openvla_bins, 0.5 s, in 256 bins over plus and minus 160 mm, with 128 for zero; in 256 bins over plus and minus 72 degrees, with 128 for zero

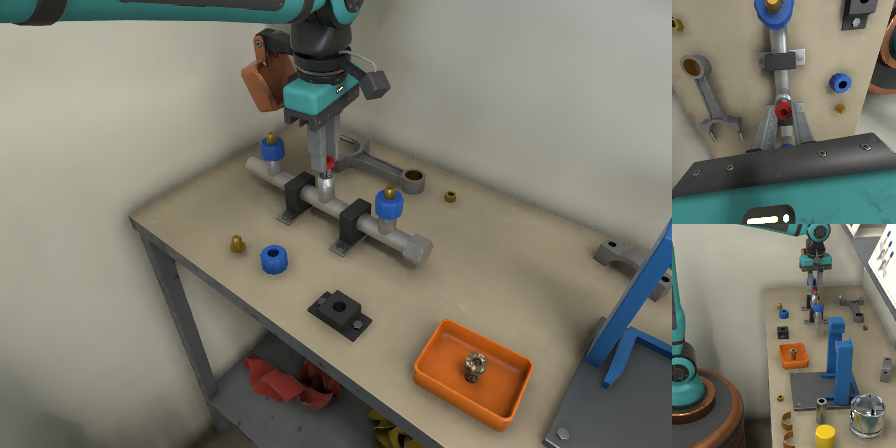R -16 -95 643, 0 75 66, -51 57 -64, 22. Camera 478, -1 -75 -66

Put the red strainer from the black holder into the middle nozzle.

128 135 135 128 128 128 1
